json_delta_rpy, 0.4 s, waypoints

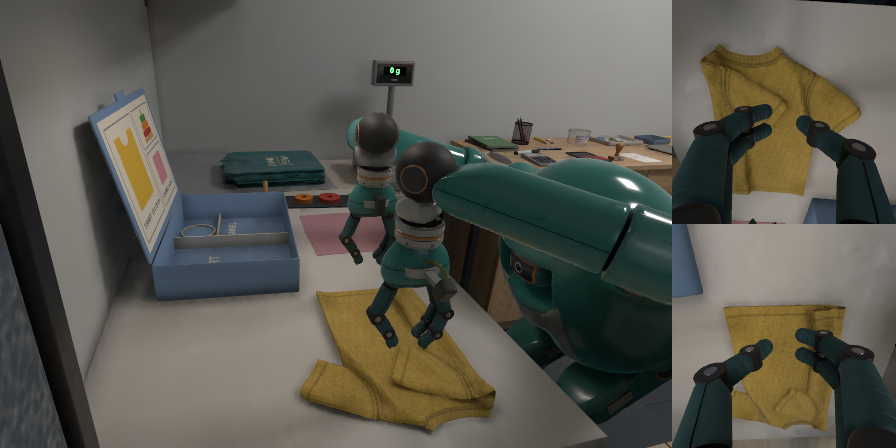R 513 -13 859, -1 0 -100, -100 -1 1, 23, tips 0 -21 145, 12 20 146, -12 20 146. L 542 233 866, -1 0 -100, 100 0 -1, 25, tips 0 22 145, 12 -20 146, -12 -21 146. Base. Camera 777 671 1243, -25 -88 -40, -97 26 4

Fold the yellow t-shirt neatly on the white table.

{"right": {"position": {"x": 79.3, "y": -1.5, "z": -10.7}, "rotation": {"roll": 0.0, "pitch": -0.2, "yaw": 0.0}, "thumb": {"thumb_x": 0.0, "thumb_y": -0.3, "thumb_z": 0.1}, "index": {"index_x": 0.0, "index_y": 0.4, "index_z": 0.1}, "middle": {"middle_x": 0.0, "middle_y": 0.6, "middle_z": -0.1}}, "left": {"position": {"x": 117.0, "y": -32.5, "z": -15.6}, "rotation": {"roll": 0.0, "pitch": -0.4, "yaw": 0.0}, "thumb": {"thumb_x": 0.0, "thumb_y": 0.0, "thumb_z": -0.4}, "index": {"index_x": 0.0, "index_y": -0.8, "index_z": 0.1}, "middle": {"middle_x": 0.0, "middle_y": -0.4, "middle_z": 0.1}}}
